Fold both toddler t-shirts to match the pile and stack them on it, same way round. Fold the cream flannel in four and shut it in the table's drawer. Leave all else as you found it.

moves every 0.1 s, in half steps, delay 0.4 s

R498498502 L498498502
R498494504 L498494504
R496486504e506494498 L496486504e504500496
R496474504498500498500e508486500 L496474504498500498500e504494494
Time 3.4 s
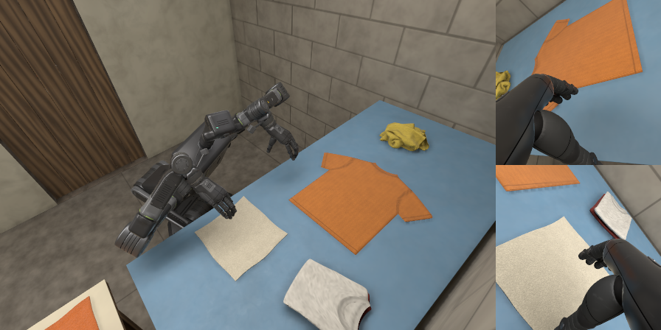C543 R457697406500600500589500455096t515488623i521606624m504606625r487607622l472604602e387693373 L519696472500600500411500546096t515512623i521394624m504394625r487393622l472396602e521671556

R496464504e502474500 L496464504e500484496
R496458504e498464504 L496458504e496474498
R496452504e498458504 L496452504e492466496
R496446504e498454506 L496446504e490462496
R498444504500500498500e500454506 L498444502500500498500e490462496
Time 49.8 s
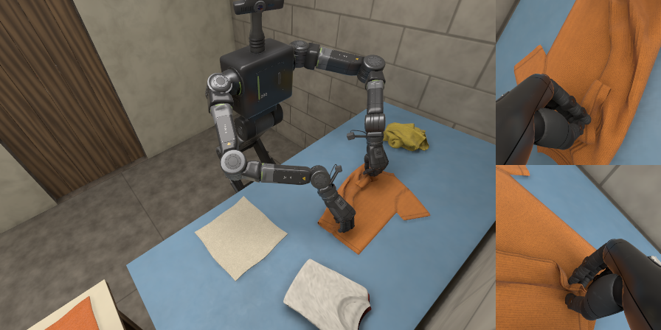C543 R570724399502600498572497431009t515532625i521554626m504558626r487558622l472559609e473667429 L608716456494597525479474594000t511454621i523451625m503448627r488449622l472447609e623642542

Ri500499500m500494500r500494500l501495500 Li499501500
Rm500494500
Rt501511497i500496498m500498498
Rt502517495i499492497m500498497
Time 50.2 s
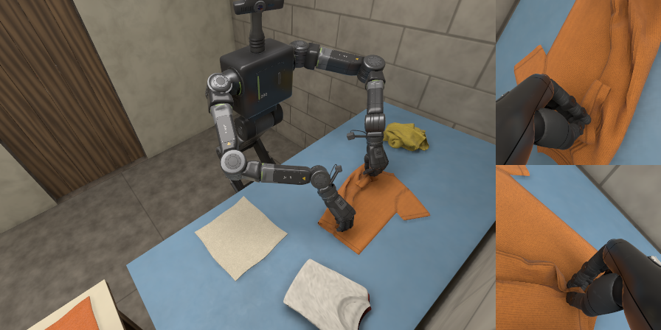C543 R570724399502600498572497431002t514534626i521549625m504553626r487551622l472553609e473667428 L608716456494597525479474594000t511454621i523451625m503448627r488449622l472447609e623642542

Rt503524492i499489495m500496496
Rt503524492
Ri498489495
Li501500500
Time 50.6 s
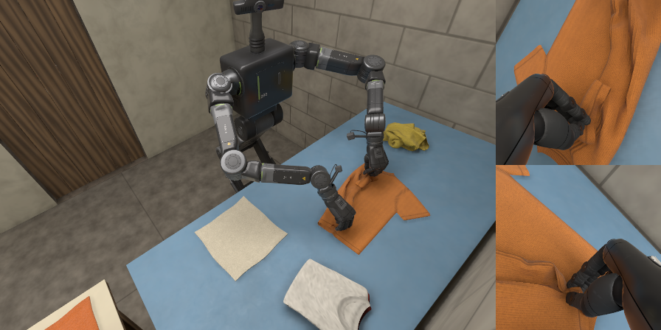C543 R570724399502600498572497431001t514534625i521548625m504551626r487548622l473549609e473667428 L608716456494597525479474594000t511454621i522452625m503448627r488449622l472447609e623642542

Rm501494497
Lt501502500
hold
hold
hold
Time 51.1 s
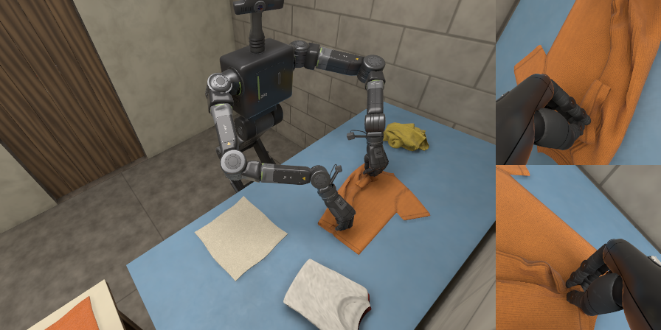C543 R570724399502600498572497431000t514536625i523549625m503552626r487548622l473549609e473667429 L608716456494597525479474594000t511455621i523453625m503448627r488449622l472447609e623642542

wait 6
Lm501502499
Li500499500
hold
hold
hold
hold
L500498502498494498500t500502501i501495502m500500499r500498500l500498501
L500498504496488496500t500512502i502488503m500491501r500491501l499491501
L502498506494484496500t500522502i501477503m500484500r500481500l500482501
L502498508494482496500t501523502i500477501m500482500l500485500
L502498508492478494500t501514501i500484499m500488499r500491499l501488499
L502500508490476494500t502506500i499492498m500493499r500493500l501493499
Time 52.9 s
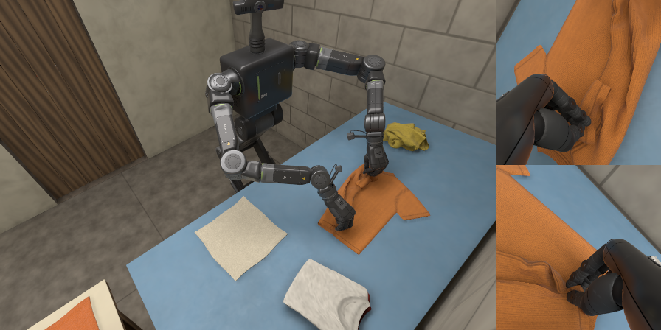C543 R570724399502600498572497431000t514536625i523549625m503552626r487548622l473549609e473667429 L608716456494597524476475594000t511456621i523452625m504448626r488448622l472446610e623642542

L502500508490474494500i499497499
L502500508490472494500t501500500i498499499
L500500508490470492500t501500501
L502500508488468492500
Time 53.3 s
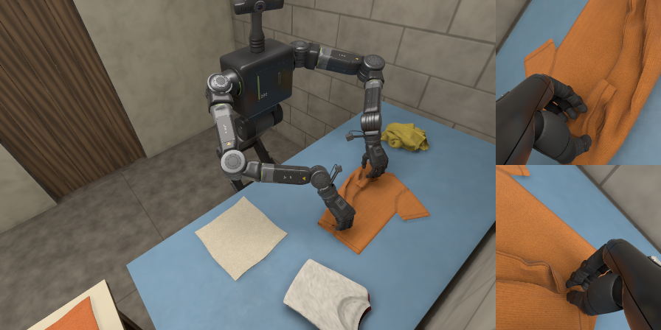C543 R570724399502600498572497431000t514536625i523549625m503552626r487548622l473549609e473667429 L609716458494598517461482590036t512480624i523428626m504428626r487430622l472426609e624643545

L500500508488468492500e498510500
L500500506488466492500
L498502504490470492500t501499500
L498504504492474494500
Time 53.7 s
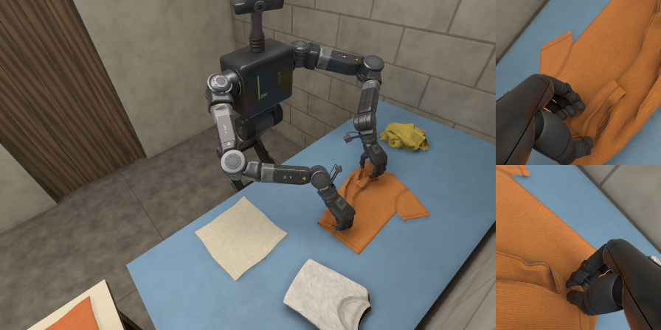C543 R570724399502600498572497431000t514536625i523549625m503552626r487548622l473549609e473667429 L610716458496599510445489583038t514480624i521427625m504427626r488426622l473425609e624645547

L500504504494484494500
L500502502496492496500
L498502502498496498500
L498504502500496498500
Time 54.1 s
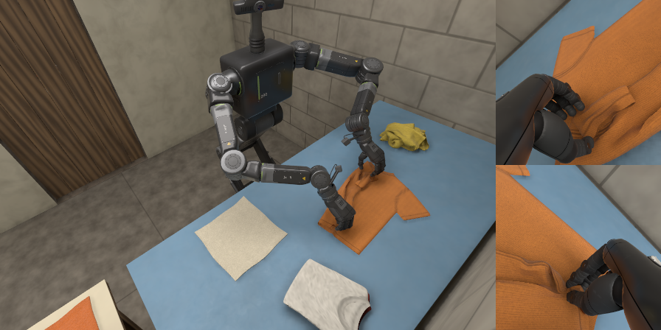C543 R570724399502600498572497431000t514536625i523549625m503552626r487548622l473549609e473667428 L610717459500600501427499568037t514480624i521427625m504427626r488426622l473425609e623648546

L498504502500496498500
L498506502500496498500
L498506502498496498500
L500504502498496498500
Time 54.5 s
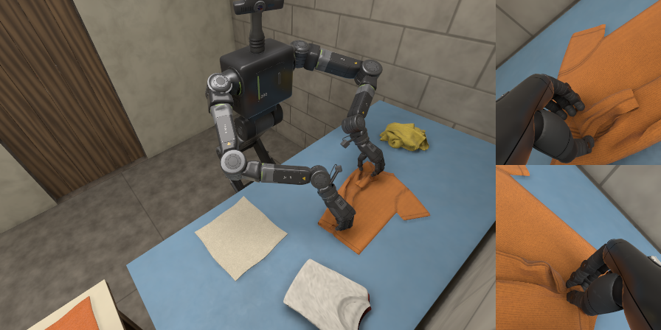C543 R570724399502600498572497431000t514536625i523549625m503552626r487548622l473549609e473667428 L611718459501600499424502565037t515479624i521427625m504427626r488426622l473425609e623649546

L500504502498496498500
L500506502498496498500
L498506502498496498500
L498506502500496498500
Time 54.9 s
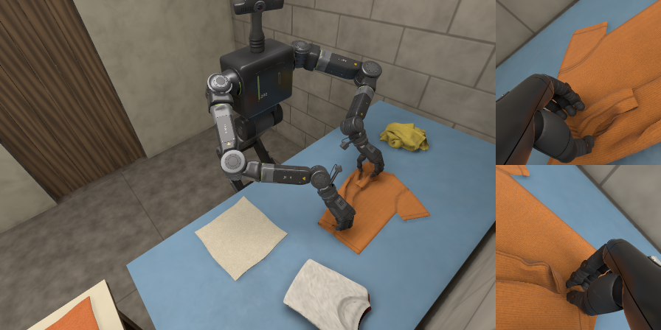C543 R570724399502600498572497431000t514536625i523549625m503552626r487548622l473549609e473667428 L611719459503600498422503563037t515479624i521427625m504427626r488426622l473425609e622650545

L498506502500496498500
L498506500
L498504500498498498500
L500504500498498498500
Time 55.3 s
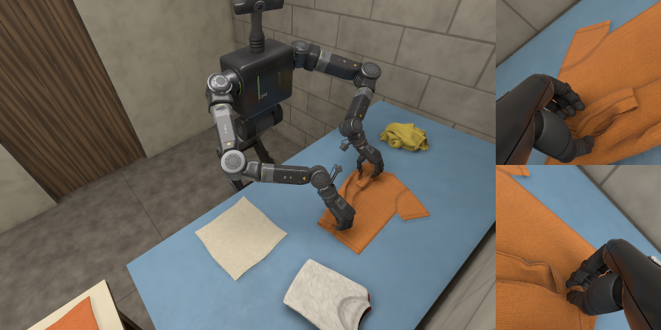C543 R570724399502600498572497431000t514536625i523549625m503552626r487548622l473549609e473667428 L611720459504600497420505560037t515479624i521427625m504427626r488426622l473425609e622652545

L500504502
L498504502500496498500
L498504502
hold
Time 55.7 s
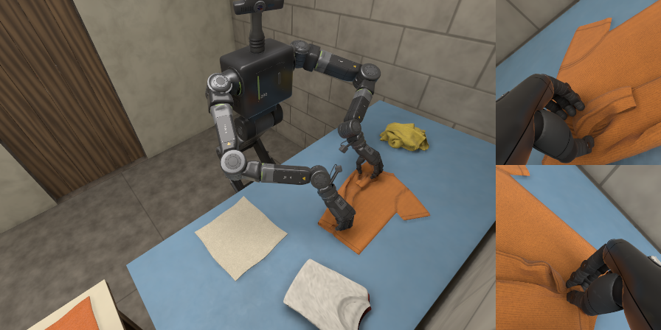C543 R570724399502600498572497431000t514536625i523549625m503552626r487548622l473549609e473667428 L611722459505600497419506559037t515479624i521427625m504427626r488426622l473425609e621653545

hold
hold
L500498500t500498500i500502500m500503500r500503500l500503500
Lt500495500i500505500m500506500r500505500l500505500
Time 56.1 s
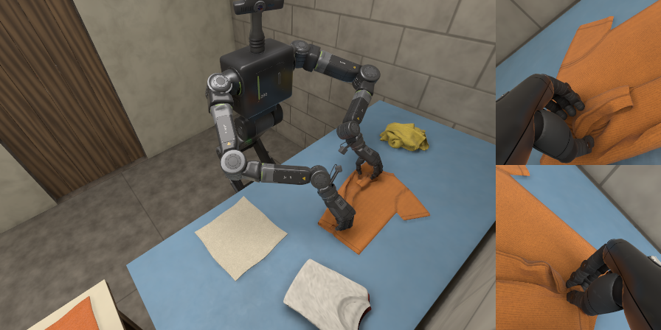C543 R570724399502600498572497431000t514536625i523549625m503552626r487548622l473549609e473667428 L611723460506600497418507557037t515479624i521427625m504427626r488426622l473425609e621654544

L502498498r500505500
Lt500496500i500505500m500506500r500506500l500505500
Lt500496500i500505500m500506500r500506500l500505500
L500498500t500496500i500505500m500506500r500506500l500505500
L502498500t500496500i500505500m500506500r500506500l500505500
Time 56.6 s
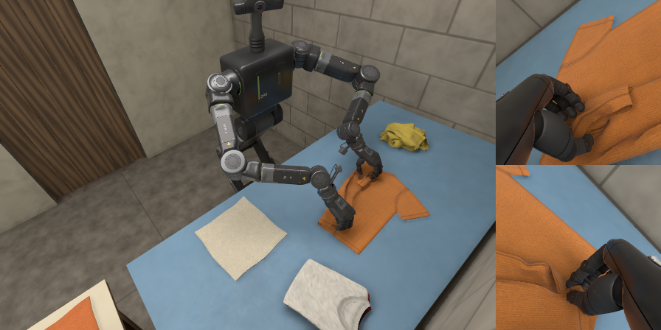C543 R570724399502600498572497431000t514536625i523549625m503552626r487548622l473549609e473667428 L611723459506600497418507557029t515476624i521431625m504432626r488431622l473429609e621654544

L502498498t500496500i500505500m500506500r500506500l500505500
L502498500t500496500i500505500m500506500r500506500l500505500
L502498500t500495500i500506500m500506499r500506500l500505500
L502498500t500495500i500506500m500506499r500506500l500505500
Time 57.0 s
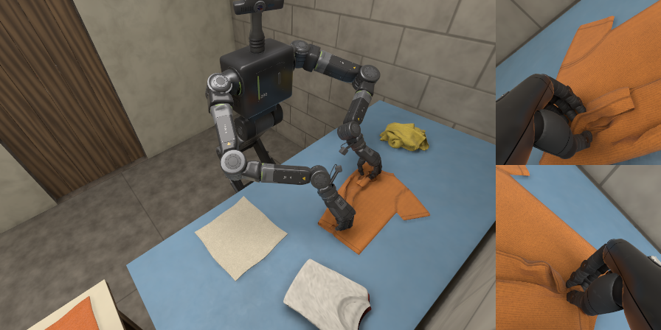C543 R570724399502600498572497431000t514536625i523549625m503552626r487548622l473549609e473667428 L612723459506600497418507557019t515472624i521436625m504439626r488438622l472435609e621654544

L502498500t500495500i500506500m500506500r500506500l500505500
L500498500t500494500i500507500m500505500r500506500l500505500
Lt500494500i500507499m500506500r500506499l500505500
Lt500493499i500508498l500505500
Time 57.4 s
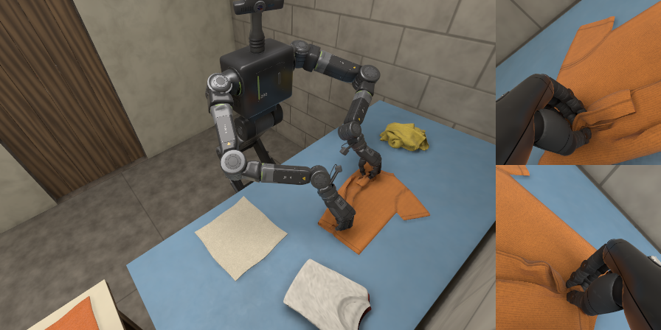C543 R570724399502600498572497431000t514536625i523549625m503552626r487548622l473549609e473667428 L612723459506600497418507557008t515467625i521443626m504446625r487446622l472441609e621653544

Lt500494499i499505499m501502499l500505500
Lt501489497i499507498m501504498
Lt501483495i498509497m501506497
Lt502479493i499511496m501507497
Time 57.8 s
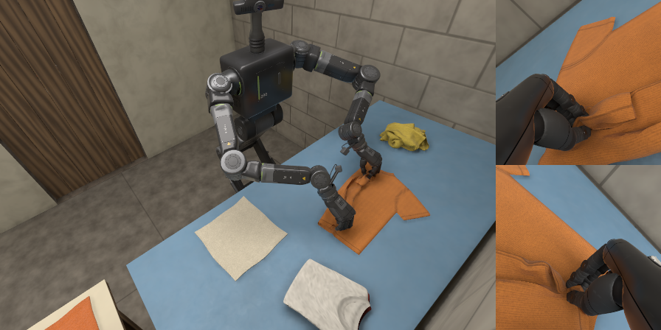C543 R570724399502600498572497431000t514536625i523549625m503552626r487548622l473549609e473667428 L612723458506600497418507557001t515465626i522448626m503450627r487453621l472448609e621653544

hold
hold
Lm500508496
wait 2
R496492502 L498492500498500500500t501479493
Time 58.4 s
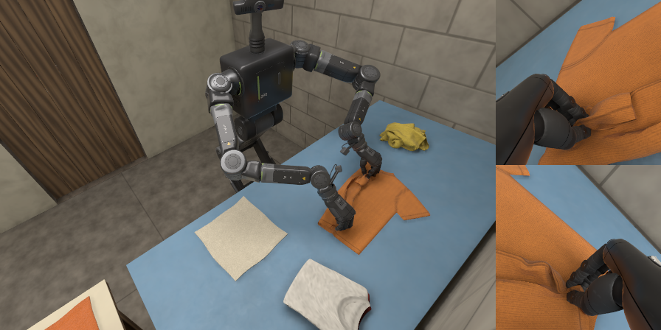C543 R570724399502600498572497431000t514536625i523549625m503552626r487548622l473549609e473667428 L612723458506600497418507557000t515465626i523450626m503450627r487453621l472451609e621653544

R492486502498500498500e492490494 L498486502e504488500
R490480504 L500480502498502498500
R488478506498500498500 L498478502
R484476508 L498474502500504498500
R482474511498500498500 L498472502
R482472511 L498472504498504500500
